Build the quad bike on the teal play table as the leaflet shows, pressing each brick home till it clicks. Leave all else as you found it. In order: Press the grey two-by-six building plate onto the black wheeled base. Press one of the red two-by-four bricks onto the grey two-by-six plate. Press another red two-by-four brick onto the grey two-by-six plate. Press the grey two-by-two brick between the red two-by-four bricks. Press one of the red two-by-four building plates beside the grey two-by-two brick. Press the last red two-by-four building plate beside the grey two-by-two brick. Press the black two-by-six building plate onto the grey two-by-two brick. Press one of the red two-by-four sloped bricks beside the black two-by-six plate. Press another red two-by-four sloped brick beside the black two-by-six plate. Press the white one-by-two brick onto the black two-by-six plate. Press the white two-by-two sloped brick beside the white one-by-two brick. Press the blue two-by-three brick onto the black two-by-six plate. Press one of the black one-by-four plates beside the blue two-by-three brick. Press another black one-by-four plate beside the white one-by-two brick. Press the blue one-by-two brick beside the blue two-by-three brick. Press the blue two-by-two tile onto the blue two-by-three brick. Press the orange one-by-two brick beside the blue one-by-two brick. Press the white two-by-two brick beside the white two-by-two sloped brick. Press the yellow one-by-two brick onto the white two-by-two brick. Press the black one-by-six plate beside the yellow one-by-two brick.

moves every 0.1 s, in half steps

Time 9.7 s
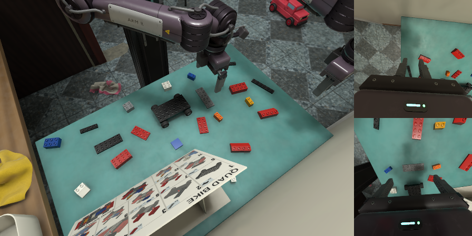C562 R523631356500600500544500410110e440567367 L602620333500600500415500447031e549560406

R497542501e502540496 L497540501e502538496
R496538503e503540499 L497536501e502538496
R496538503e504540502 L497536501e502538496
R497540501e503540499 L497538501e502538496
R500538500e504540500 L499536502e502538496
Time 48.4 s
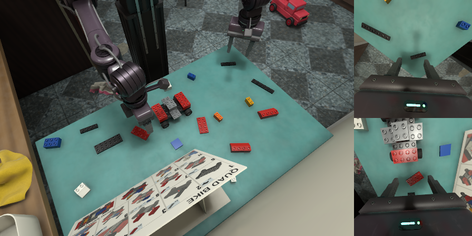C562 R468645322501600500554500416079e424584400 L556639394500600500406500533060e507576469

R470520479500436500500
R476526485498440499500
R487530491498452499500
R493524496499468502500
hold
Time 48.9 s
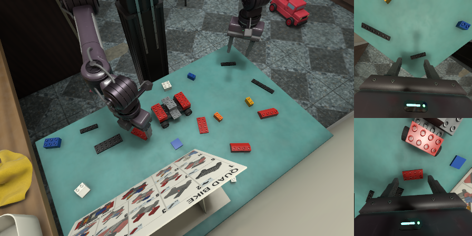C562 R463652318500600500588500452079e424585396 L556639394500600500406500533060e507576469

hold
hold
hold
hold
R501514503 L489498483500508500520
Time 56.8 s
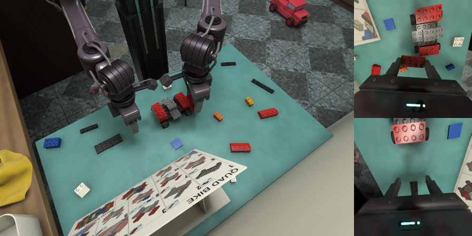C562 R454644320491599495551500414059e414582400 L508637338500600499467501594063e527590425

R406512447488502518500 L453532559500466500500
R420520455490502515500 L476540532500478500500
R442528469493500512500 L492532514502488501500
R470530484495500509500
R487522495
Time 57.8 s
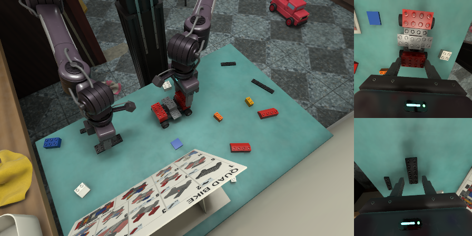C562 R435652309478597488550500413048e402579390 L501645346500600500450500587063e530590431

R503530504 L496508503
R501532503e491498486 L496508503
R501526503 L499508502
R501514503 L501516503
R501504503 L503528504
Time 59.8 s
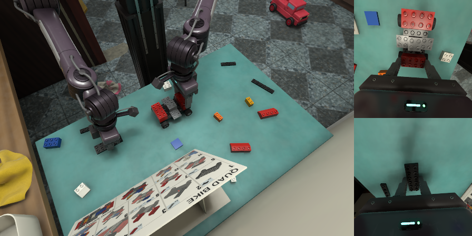C562 R436659309477597487550500413031e400579387 L501647346501600500450501587063e531590431

L501498503500500500508
hold
hold
hold
hold
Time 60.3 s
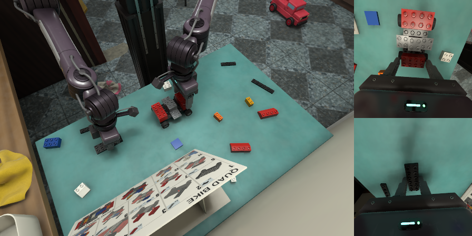C562 R436659309477597487550500413031e400579387 L501647346501600500450501587071e531590431

R501486503 L499488502
R504462505 L501466503500498500500
R518438512 L521456500500488500509
R542426527 L555458495500472500500
R570434542 L587474490500460500500
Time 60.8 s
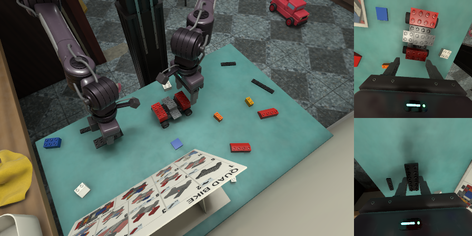C562 R440648311478597487550500413031e401579390 L506639345501600500441501581071e530590432

R592456552 L605492486500454500500
R605478559 L613504484500450500500
R610492562 L613510484500450500500
R609498563 L613512484500450500500
R608500565 L612512486498450499500
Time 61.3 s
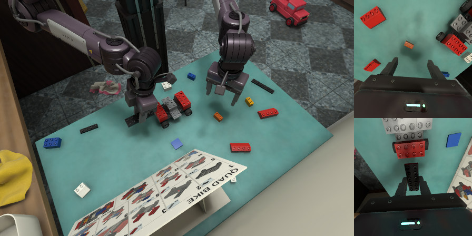C562 R468641327477596487550500413031e401581376 L536640341500600501411500546080e530590431

R602500559 L612510486498452499500
R591500554 L612512485498452499500
R571502541 L611514485498452499500
R547504527 L608516485501452498500
R524504515 L596520486501456498500
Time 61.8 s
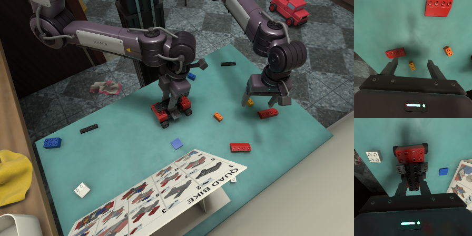C562 R489642339477596487550500413031e414587368 L567644336500600500400500501080e536589421

R508502507 L579526488498462499500
L553532494498472499500
R498500504500498500500 L526532498499482497500
R499500502 L507522499499490497500
hold
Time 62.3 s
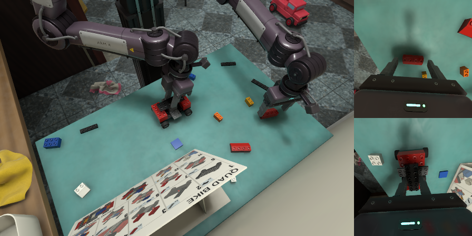C562 R490642340477597487550500414031e415587367 L580652334500600500403500477080e540587415

L499500502500500500500
hold
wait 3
R497498501 L497498501
hold
R497500501
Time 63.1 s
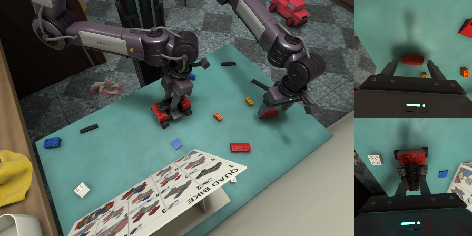C562 R490642340477597487550500414031e415587367 L580652334500600500403500477080e540587415

hold
hold
R501504503 L500512500
R503506504 L500526500
R502506501 L499528502
R500508500 L499522502
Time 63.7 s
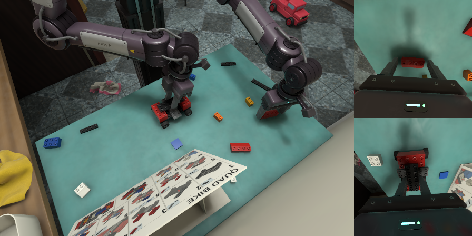C562 R491644340477597487551500414031e415587367 L580657334500600500403500478080e540587414

R499518502 L499512502
R499526502
R497528501
R496520500
R494510499
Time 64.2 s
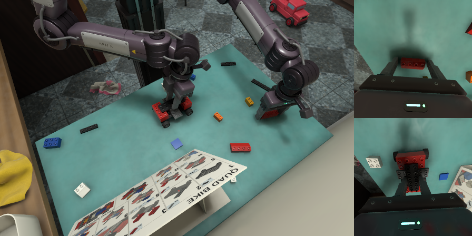C562 R491645340477596487551500414031e416587366 L580659334500600500403500477080e540587414

R494502499
R494498499 L498498499500500500472
hold
hold
hold
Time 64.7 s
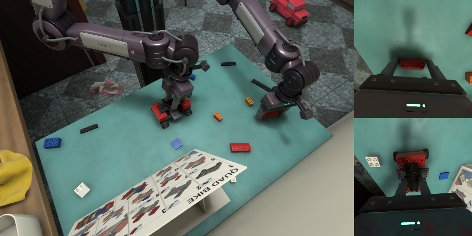C562 R491645340477597487550500414031e415587367 L580659334500600500403500478080e540587414

hold
hold
hold
hold
hold
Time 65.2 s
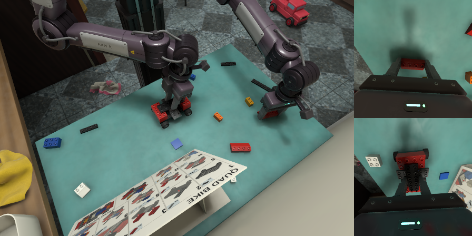C562 R491645340477597487551500414031e415587367 L580659334500600500403500478062e540587414

hold
hold
R499500502498502499510
R499500502498502499508
R499498502500500500500
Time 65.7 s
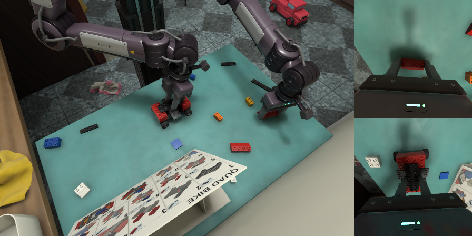C562 R490645340477596486550499413031e415587366 L580659334500600500403500477062e540587414

hold
hold
hold
R497490501504500493500 L496486503500506500500
R493472496509500484500 L491464504500514500500
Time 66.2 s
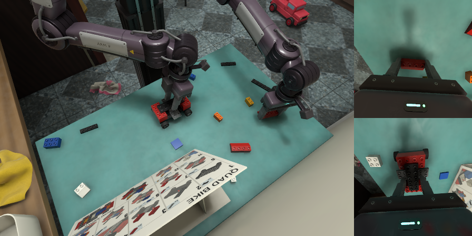C562 R490644340479597488550500413039e414587368 L580658334500600500402500479062e540587414

R476472489515500476500 L468448508500526500500
R456490476519498469500 L434448512500542500500
R444508470514498474475 L407456516500552500500
R450516475505500487500 L391470521500556500500
R470514484 L382482521502560501500
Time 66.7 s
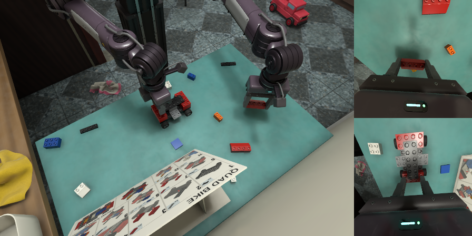C562 R480642334500600500550500414032e415583396 L561646337501600499402501519062e534590424

L379488519502562501500
L379490519502560501500
R499498502 L377490522500560500500
L378488523499562502500
R499500502 L381488522501560503500
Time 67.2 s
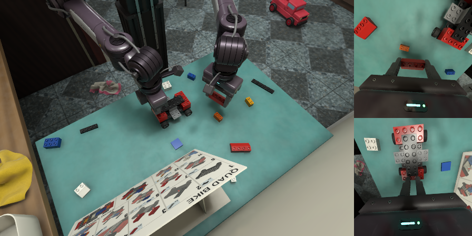C562 R478643333500600500550500414014e415583396 L527642343501600499429501570062e530590433

L388490519502550501500
L401492515500532500500
L424494514500516500500
R501498503 L449500511
L471504507
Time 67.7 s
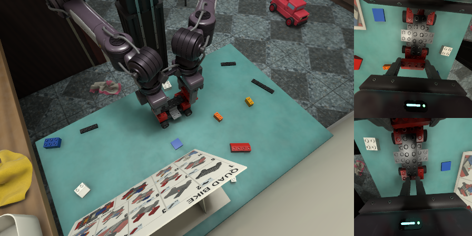C562 R478643332500600500550500414014e415583396 L504641346501600500450500587062e529590432

hold
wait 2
L499498502
hold
R499500502 L501500503
R498504504500502500500 L501502503499502502500
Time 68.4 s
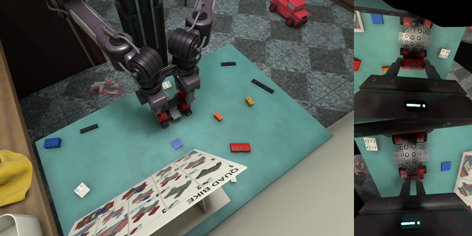C562 R478643333500600500550500414014e415583396 L502641347500600500450500586062e529590432

R499504506 L500506504
R500502504 L501508503
L501506503
L499502502
L497500501
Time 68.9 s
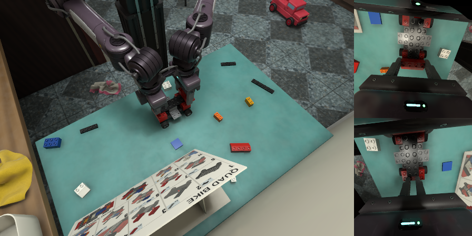C562 R478644333500600500550500413014e414583396 L502643347500600500451500587062e529590432

hold
L500500500
L499504502
L499508502
L501516503
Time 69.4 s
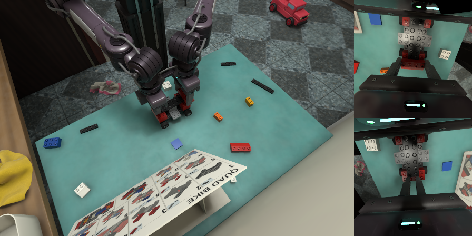C562 R478644333500600500550500413014e414583396 L502644346500600500450500587062e529590432

L501522503
hold
L503512504
L503506504
L503500504
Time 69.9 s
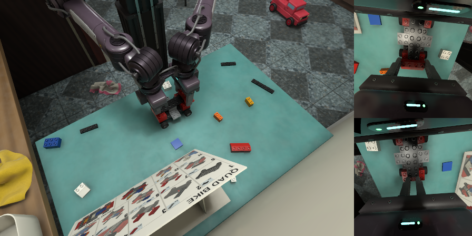C562 R478644333500600500550500413014e415583396 L502644346500600500450500587062e530590432

hold
hold
hold
hold
hold
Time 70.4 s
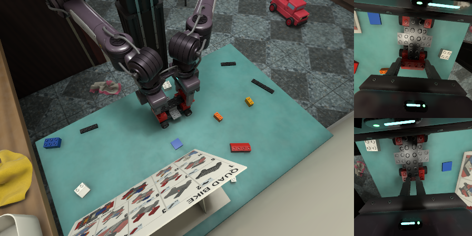C562 R478644333500600500550500413014e415583396 L502644347500600500450500587062e530590432

L501500503500500500510
L501500503500500500508
hold
hold
L499500502
